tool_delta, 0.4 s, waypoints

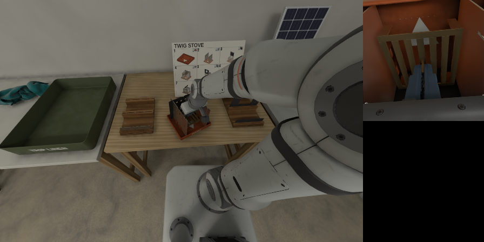R 39 494 398, -15 95 28, -87 0 -48, 2. Base. Camera 564, 0 81 58, 100 0 0

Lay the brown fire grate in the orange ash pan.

R505500516500500500498 B500500500
